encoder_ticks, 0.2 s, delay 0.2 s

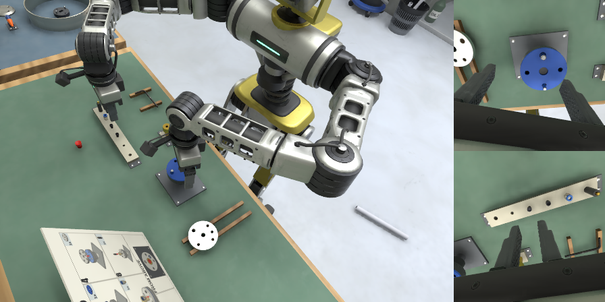R joints 81 51 -76 102 -94 98 -114, 448 -234 123, 0 0 -100, -27 -96 0, 24. L joints 96 19 -96 97 -85 85 -133, 422 28 118, 0 0 -100, -49 -87 0, 92. Torso joints 428. Base. Camera 699 308 756, -50 -31 -81, -67 73 14
2965,2628,1184,3212,974,3159,750,24,3140,2270,952,3146,1081,3016,535,92,428,0,0,2048

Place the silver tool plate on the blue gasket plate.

2964,2627,1184,3212,974,3159,750,24,3116,2406,940,3132,1057,3007,365,92,428,0,0,2048
